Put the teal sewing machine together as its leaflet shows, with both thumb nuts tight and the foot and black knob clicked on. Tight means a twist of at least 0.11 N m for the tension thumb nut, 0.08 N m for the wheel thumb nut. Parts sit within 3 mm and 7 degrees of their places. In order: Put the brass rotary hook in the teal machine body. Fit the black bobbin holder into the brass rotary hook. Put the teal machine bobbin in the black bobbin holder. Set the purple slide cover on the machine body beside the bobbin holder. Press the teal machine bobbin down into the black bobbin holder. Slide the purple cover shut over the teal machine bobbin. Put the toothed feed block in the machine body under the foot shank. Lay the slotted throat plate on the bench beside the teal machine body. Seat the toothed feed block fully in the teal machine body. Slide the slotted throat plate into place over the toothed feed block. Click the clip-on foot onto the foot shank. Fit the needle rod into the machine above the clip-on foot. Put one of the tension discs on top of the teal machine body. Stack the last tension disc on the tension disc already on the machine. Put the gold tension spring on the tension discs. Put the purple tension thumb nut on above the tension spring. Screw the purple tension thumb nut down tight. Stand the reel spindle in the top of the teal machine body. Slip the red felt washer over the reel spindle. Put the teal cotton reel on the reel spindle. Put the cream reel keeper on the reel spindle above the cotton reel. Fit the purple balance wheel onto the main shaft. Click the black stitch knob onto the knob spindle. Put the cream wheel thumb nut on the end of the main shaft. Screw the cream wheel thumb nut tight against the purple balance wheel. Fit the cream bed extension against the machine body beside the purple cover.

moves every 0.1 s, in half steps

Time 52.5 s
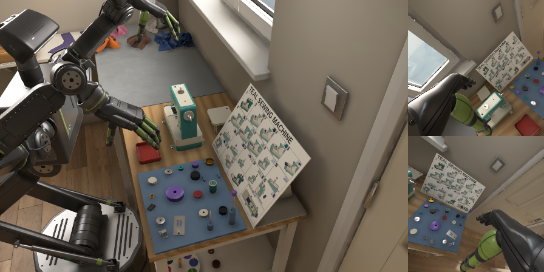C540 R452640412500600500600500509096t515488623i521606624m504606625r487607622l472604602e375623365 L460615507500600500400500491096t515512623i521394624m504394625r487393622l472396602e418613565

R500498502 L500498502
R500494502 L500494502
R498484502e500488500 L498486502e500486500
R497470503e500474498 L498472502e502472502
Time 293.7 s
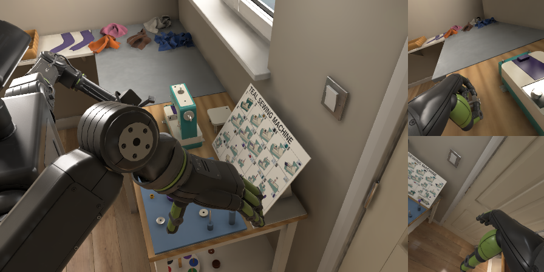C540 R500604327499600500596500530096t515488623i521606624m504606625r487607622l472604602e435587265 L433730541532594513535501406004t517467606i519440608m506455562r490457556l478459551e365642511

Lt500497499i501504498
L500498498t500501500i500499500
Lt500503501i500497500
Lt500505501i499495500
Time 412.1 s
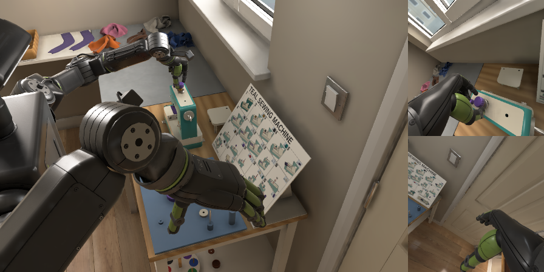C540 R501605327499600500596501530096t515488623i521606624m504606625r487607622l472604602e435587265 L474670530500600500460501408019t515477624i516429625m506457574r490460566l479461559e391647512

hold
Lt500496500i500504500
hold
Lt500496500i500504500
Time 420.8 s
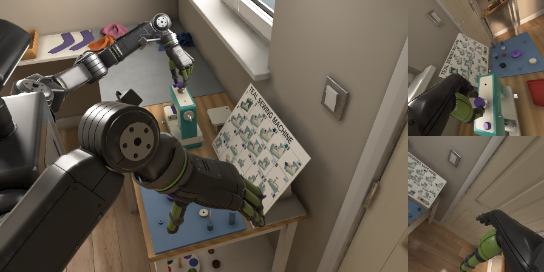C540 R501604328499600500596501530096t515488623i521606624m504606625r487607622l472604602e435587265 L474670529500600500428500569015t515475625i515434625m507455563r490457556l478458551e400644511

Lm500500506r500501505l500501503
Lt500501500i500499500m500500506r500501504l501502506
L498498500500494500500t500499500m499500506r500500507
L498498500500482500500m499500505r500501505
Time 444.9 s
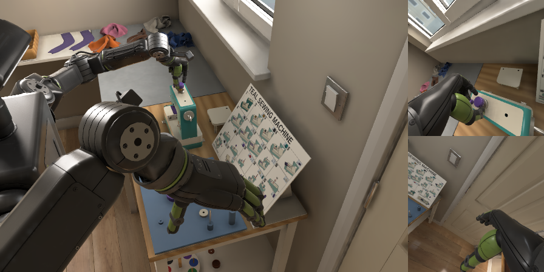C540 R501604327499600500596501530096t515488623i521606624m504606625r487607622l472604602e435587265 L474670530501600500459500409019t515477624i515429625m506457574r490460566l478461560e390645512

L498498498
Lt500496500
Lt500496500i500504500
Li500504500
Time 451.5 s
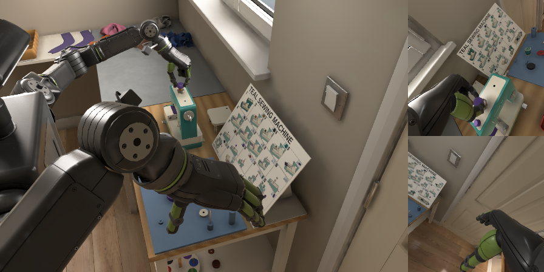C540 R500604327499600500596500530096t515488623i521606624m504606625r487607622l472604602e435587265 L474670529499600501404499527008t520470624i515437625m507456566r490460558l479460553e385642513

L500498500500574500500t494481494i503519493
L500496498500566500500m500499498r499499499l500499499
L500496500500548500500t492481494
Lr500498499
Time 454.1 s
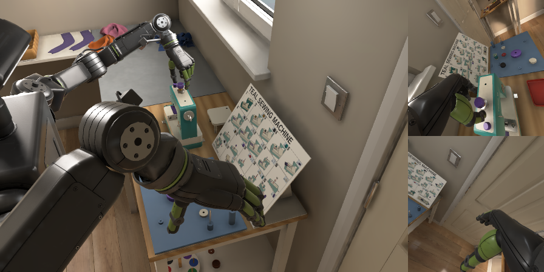C540 R501604328499600500596501530096t515488623i521606624m504606625r487607622l472604602e435587265 L474670529500600501428499569029t515484624i515422626m506457574r490459566l479461559e399643512

Ll500500501
hold
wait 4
L496498499500488500500
L496498499500472500500
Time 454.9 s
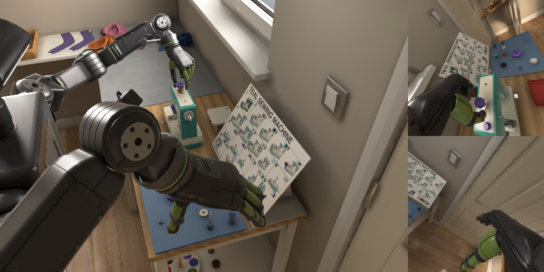C540 R501605328499600500596501530096t515488623i521606624m504606625r487607622l472604602e435587265 L474670530500600501425499567029t515484624i515422626m506457574r490460566l479461560e398643512

L496498499500454500500
L498498500500436500500
L498498500500418500500
L498498500500406498500
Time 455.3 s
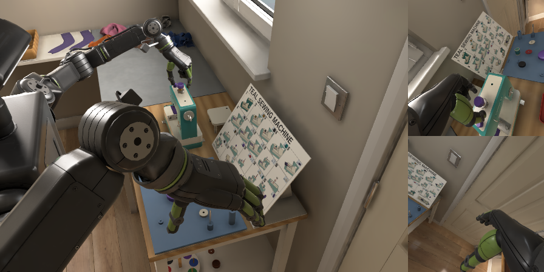C540 R500604328499600500596501530096t515488623i521606624m504606625r487607622l472604602e435587265 L474670530499600501403499526029t515484624i515422626m506457574r490460566l479461560e385642513

L500498498500412498500
L500498498500424498500
L500498500500454498500
L500496500498482500500
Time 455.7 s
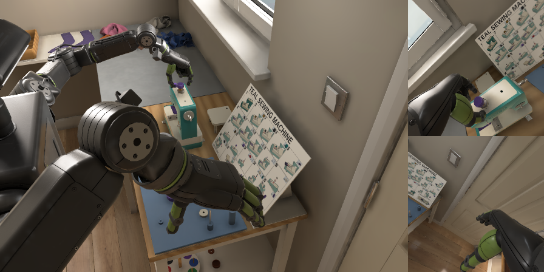C540 R500604327499600500596501530096t515488623i521606624m504606625r487607622l472604602e435587265 L474670530500600501404500473029t515484624i515422626m506457574r490460566l479461560e378639514

L500498500498496500500
Lt500496500i500505500
Lt500495500i500506500
Li500506500
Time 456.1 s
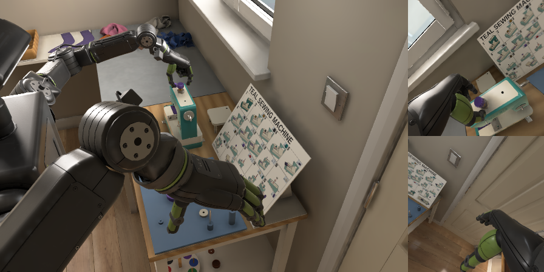C540 R501604328499600500596501530096t515488623i521606624m504606625r487607622l472604602e435587265 L474670530500600500404500472025t515481624i515426626m506457574r490460566l479461560e378639514

Lt500496500i500506500
L498498498t500496500i500506500
Li500507500
Lt500496500i500507500
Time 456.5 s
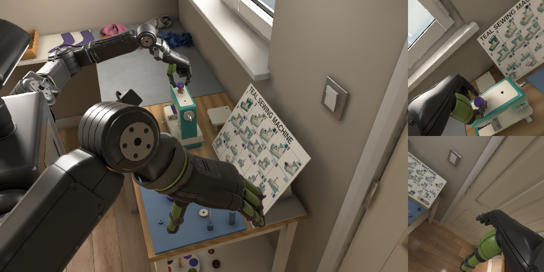C540 R501604328499600500596501530096t515488623i521606624m504606625r487607622l472604602e435587265 L474670530500600500404500472017t515477624i516432626m506457574r490460566l479461560e378639514

Lt500496500i500507500
Lt499496500i500507499
Lt500496500i500502499
L498498500500504500500t500497499i501507498
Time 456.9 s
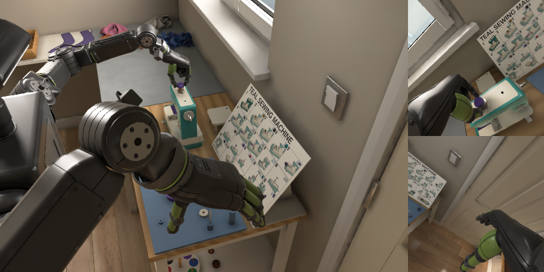C540 R501604328499600500596501530096t515488623i521606624m504606625r487607622l472604602e435587265 L474670530500600500404500472012t515474625i515437626m506457574r490460566l479461560e378639514

L498498498500522500500t501488497i502515496m500500498r500499498l500500498
L498498498500546502500t502479493i504524491m501500497r500500497l501500497
L497498497500566502500t502476492i505527489
L497496497500578500500i505528489m500500497r500500497l501499497
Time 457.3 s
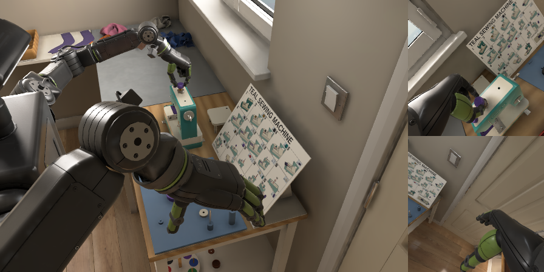C540 R501604328499600500596501530096t515488623i521606624m504606625r487607622l472604602e435587265 L474671530499600500400499502009t519471624i515438626m507456572r490460563l479461557e381641514

L497496495500576500500t498477492m500500497r500500497
L497496495500564500500t495477492m500500497l500500498
L496496499500538500500m500500497r500500497l500500498
L496498501500516500500
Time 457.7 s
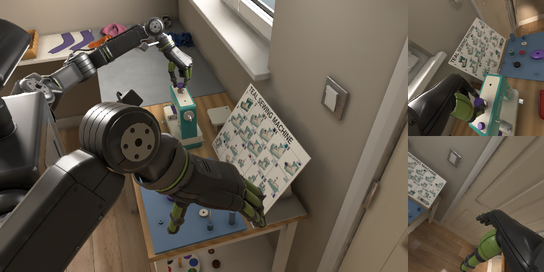C540 R501605327499600500596501530096t515488623i521606624m504606625r487607622l472604602e435587265 L475670529500600500411500545008t522471624i515440626m507456568r491460560l479461554e390644513

L496498501502504500500t492477492m500500497r500499497l500499498
hold
Li505526488m500500497l500499498
Lt496482494i504522491
Lt497493498i502509497m499500500l501500500
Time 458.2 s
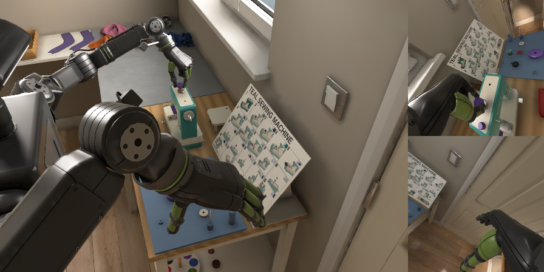C540 R501605327499600500596501530096t515488623i521606624m504606625r487607622l472604602e435587265 L474670529500600501411499546008t522471624i515439626m507456564r491459557l479459552e390644513

Lt500501500i500499500m500500502r500500501l500501501
Lt500503500i500497500
Lt499505500i499496500l500500501
Lt496509500i500490499m500500502r500500502l500500502
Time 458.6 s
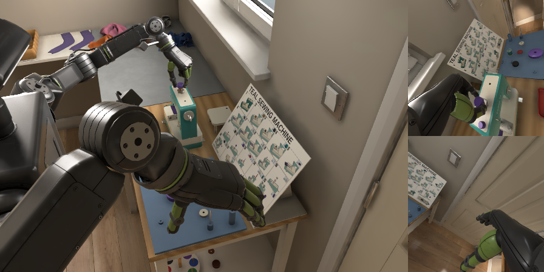C540 R501604328499600500596501530096t515488623i521606624m504606625r487607622l472604602e435587265 L474670530499600501411499546013t523473624i515435626m507456566r491459558l478460553e390644513

Lt494507500i500490499r500501504
Lt494502500i500494499m500500502l500501505
Li500499500m500500506r500502503
Lt498498500i500502500r499500502l501501504
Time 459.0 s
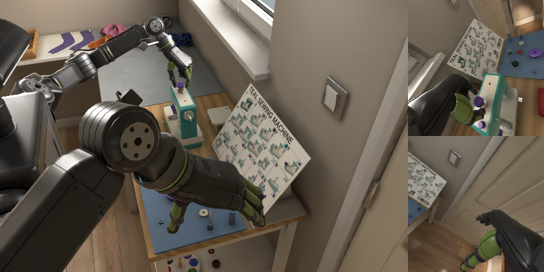C540 R501604328499600500596501530096t515488623i521606624m504606625r487607622l472604602e435587265 L474670530499600501411499546021t516478624i515427625m507456571r491461563l478461558e390644513

Li500502500r500500502
Lr500500502
Lm500500501r500500502l500500501
L498494498
L497478497
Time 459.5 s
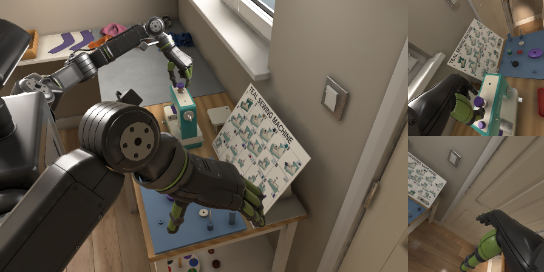C540 R501604328499600500596501530096t515488623i521606624m504606625r487607622l472604602e435587265 L474670530499600501411499546020t516478624i515429625m507456574r490461565l479461559e391644513

L497462493t500496500i500504500r500499501
L502462462e493488503
L508472424i500504500e483492502
L513488403t499497500i500504500
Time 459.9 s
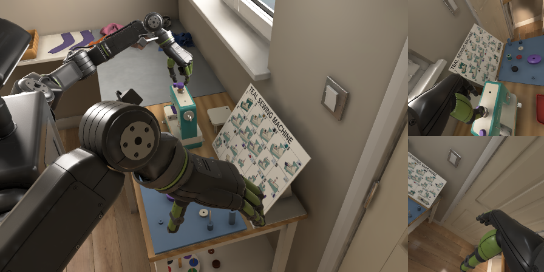C540 R501604328499600500596501530096t515488623i521606624m504606625r487607622l472604602e435587265 L475664522499600501411499546015t516474624i515432625m507456574r490460566l479461560e389641513

L518504396t500497499i501504499
L520514396t500499500i500502500
L522518396t500496499i500505499r500500499
L524520397t499500501i499499501r499500500
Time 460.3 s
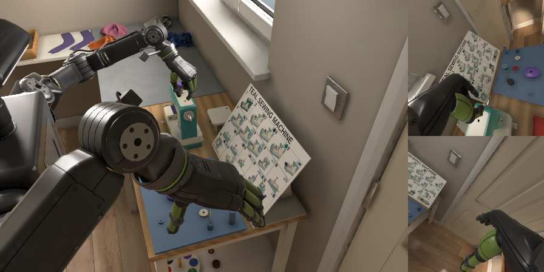C540 R501605327499600500596501530096t515488623i521606624m504606625r487607622l472604602e435587265 L479665502499600501411499546011t515472624i516435625m507456574r490460566l479461560e390644512

L522520398t500496499i500504499r500500499l500500499
L521522400t500501501i500498501r500500501l501500500
L521524400l501500500
L524524399
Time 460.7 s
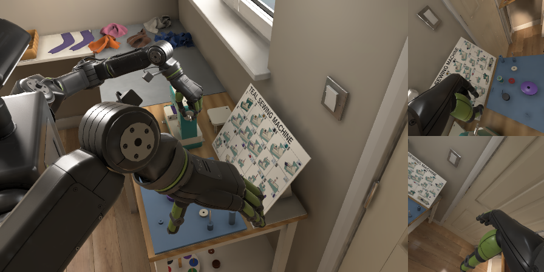C540 R501605327499600500596501530096t515488623i521606624m504606625r487607622l472604602e435587265 L485671477499600501411499546010t515471624i515436626m507456574r490460566l479461559e398650510

L523524401
L523524401
L521524400
L521526402
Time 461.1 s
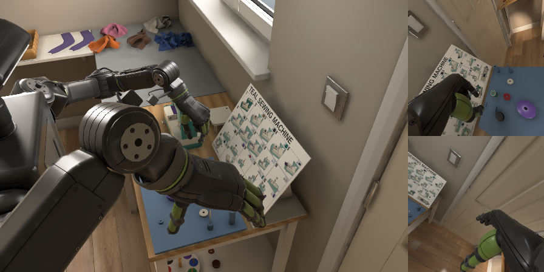C540 R501605327499600500596501530096t515488623i521606624m504606625r487607622l472604602e435587265 L490677455499600501412499547011t515472624i515435626m507456574r490460567l479461560e410657504

L521528402
L521530402498500500500
L521532402
L523536405e552526448
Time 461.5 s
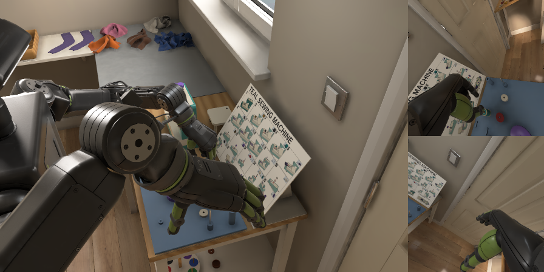C540 R501605327499600500596501530096t515488623i521606624m504606625r487607622l472604602e435587265 L495684433499600500411499547011t515472624i515435626m507456574r490460567l479461560e422664493

L522538407e551524445
L519544412
L517550420
L512550445
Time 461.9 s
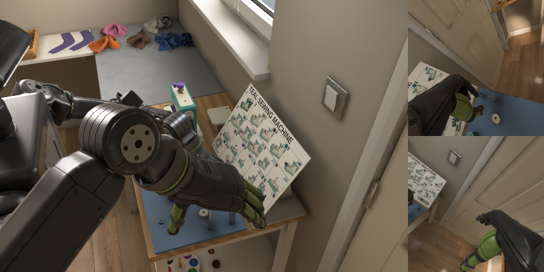C540 R501605327499600500596501530096t515488623i521606624m504606625r487607622l472604602e435587265 L500694414499600500411499547011t515472624i515435626m507456574r490460567l479461560e432669481

L504542470
L500524490
L498508500
hold
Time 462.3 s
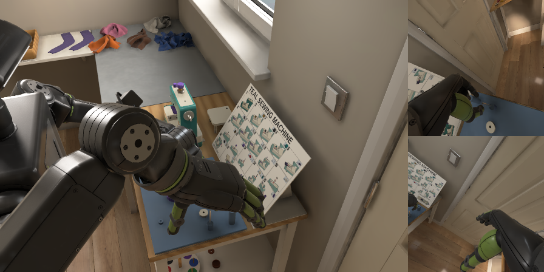C540 R501605327499600500596501530096t515488623i521606624m504606625r487607622l472604602e435587265 L501700410499600500412499547011t515472624i515435626m507456574r490460567l479461560e432672477

hold
hold
hold
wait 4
L497498503
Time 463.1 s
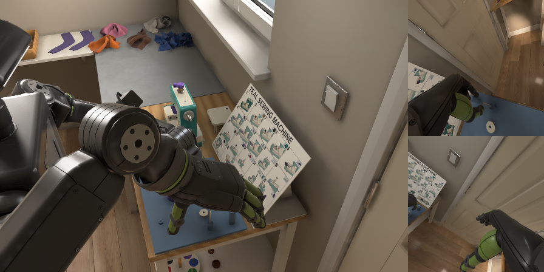C540 R501605327499600500596501530096t515488623i521606624m504606625r487607622l472604602e435587265 L501700410499600500412500547011t515472624i515435626m507456574r490460567l479461560e432672478

hold
hold
hold
L498518502
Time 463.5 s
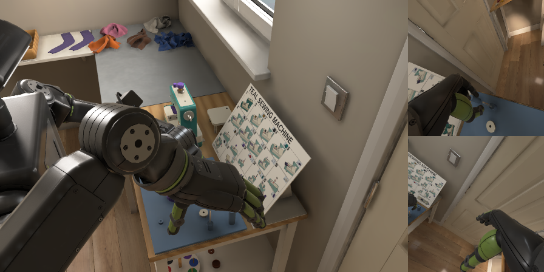C540 R501605327499600500596501530096t515488623i521606624m504606625r487607622l472604602e435587265 L501701410500600500412500547011t515472624i515435626m507456574r490460567l479461560e432672478

L498540502
L496554501
L496558501500500502500
L498546502
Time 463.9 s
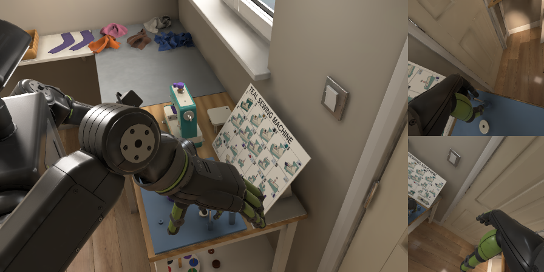C540 R501605327499600500596501530096t515488623i521606624m504606625r487607622l472604602e435587265 L501713410498600500411498547011t515472624i515435626m507456574r490460567l479461560e428677477

L498530500
L498514500
hold
hold
Lt500495500i500506500
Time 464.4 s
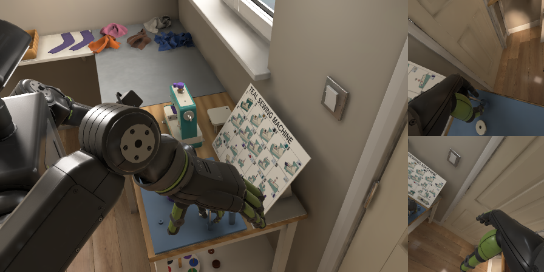C540 R501605327499600500596501530096t515488623i521606624m504606625r487607622l472604602e435587265 L501716410498600500411499547011t515472624i515435626m507456574r490460567l479461560e427678476

hold
Lt500495500i501507500
Lt500495500i501507500
Lt500496500i501507500
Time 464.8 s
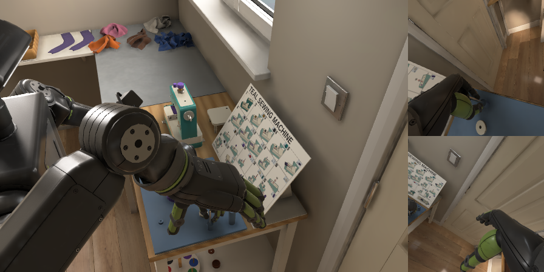C540 R501605327499600500596501530096t515488623i521606624m504606625r487607622l472604602e435587265 L501716410498600500411499547000t515465625i516443626m507456574r490460567l479461560e427678476

Lt500495500i501507499
Lt500495500
Lt500497499i501505498r500500499
Lt501492497i501509497m500500498r500500498l500500498
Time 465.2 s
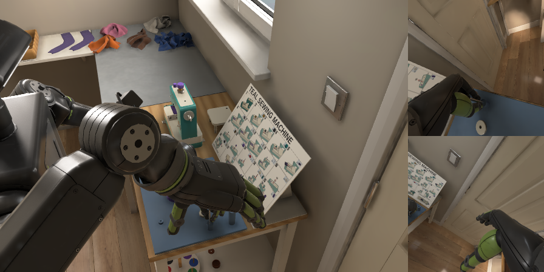C540 R501605327499600500596501530096t515488623i521606624m504606625r487607622l472604602e435587265 L501715410498600500411499547000t515464625i517446626m507456574r490460566l479461560e427678476

Lt501490496i502512496m500500497r500500497l500500497
Lr500500497
L498494502t501490497m500500497r500500497l501500497
L498478502m500500497r500500497
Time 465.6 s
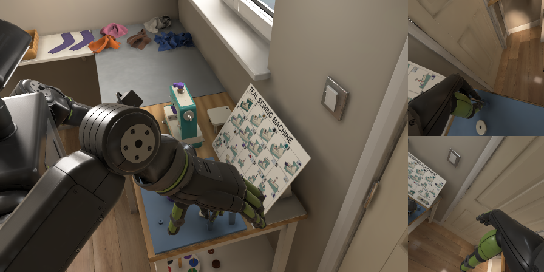C540 R501605327499600500596501530096t515488623i521606624m504606625r487607622l472604602e435587265 L501715410498600500411499547000t515463624i517447626m507456570r490460562l479461556e427678476

L497458503m500500497r500500497l501499498
L496434509m500500497r500500497l500500498
L494416519
L487416542t502489496m500500497r500500497l500500498
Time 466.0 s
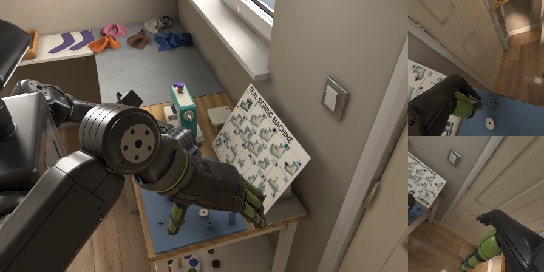C540 R501605327499600500596501530096t515488623i521606624m504606625r487607622l472604602e435587265 L500703412499600500411499547000t515463624i517447626m507456567r491460560l479461554e430673479

L481426568
L478438581500500500500m500500497r499499498
L475444587t502490497l500499499e465460560
L477448589
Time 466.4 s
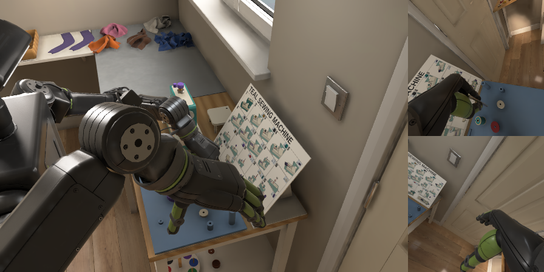C540 R501605327499600500596501530096t515488623i521606624m504606625r487607622l472604602e435587265 L496689428499600500411499546000t515463624i517447626m507456564r490460558l479460552e424666491

L476452591m500499499r500499499l500499499
L476456591
L476456591
L476458593r500498499l500499499
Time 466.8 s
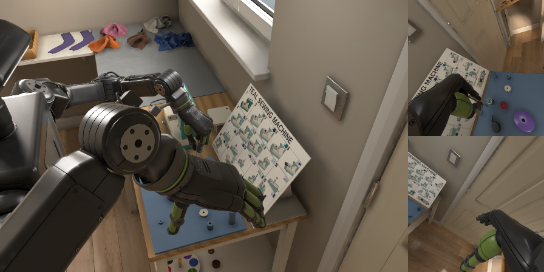C540 R501605327499600500596501530096t515488623i521606624m504606625r487607622l472604602e435587265 L491678451499600500411499546000t515463624i517447626m507455563r490459557l478459551e414658501

L476460593
L476460593
L476460593
L475462595
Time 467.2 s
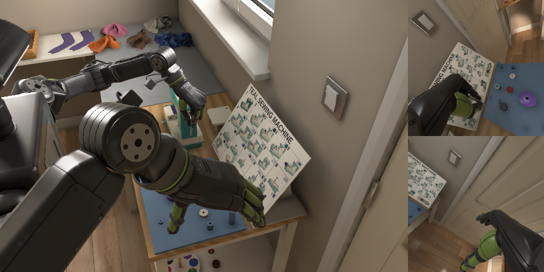C540 R501605327499600500596501530096t515488623i521606624m504606625r487607622l472604602e435587265 L486670471499600500411499546000t515463624i517447626m507455563r490457556l478458551e403651508

L475462595
L476464593502500498500
L477466595
L477470597t503490497i501511496
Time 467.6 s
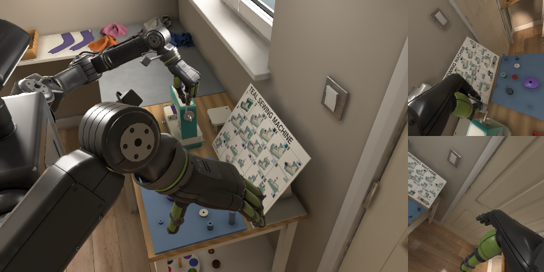C540 R501605327499600500596501530096t515488623i521606624m504606625r487607622l472604602e435587265 L482663490500600501411499546000t515463624i517447626m507455563r490457556l478458551e394645512

L477476595
L481488596
L487500589
L495516562
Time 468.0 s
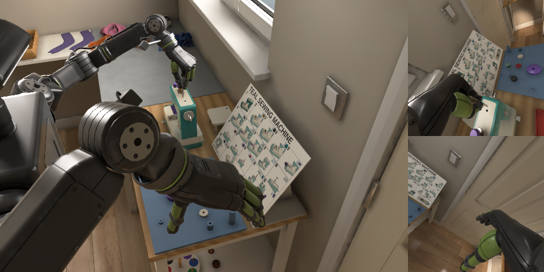C540 R501604327499600500596501530096t515488623i521606624m504606625r487607622l472604602e435587265 L478661510499600500411499546000t516463624i517447626m507455563r490457556l478458551e392642513

L501528533
L503522513
hold
hold
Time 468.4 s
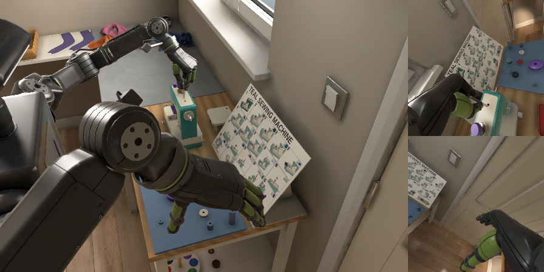C540 R501605328499600500596501530096t515488623i521606624m504606625r487607622l472604602e435587265 L479665515499600501411499546000t516463624i517447626m507455563r490457556l478458551e392643513

hold
hold
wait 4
L497496495
hold
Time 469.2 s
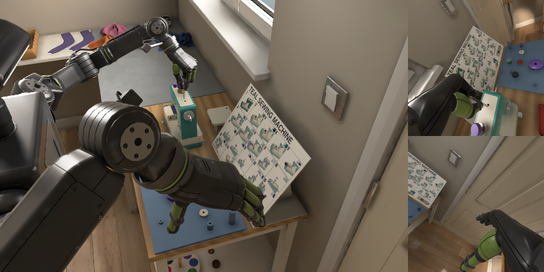C540 R501605328499600500596501530096t515488623i521606624m504606625r487607622l472604602e435587265 L479665515499600501411499546000t516463624i517447626m507455563r490457556l478458551e392643513

hold
hold
L498500500498500500500
L500502500492500498500
L500502502490498498500
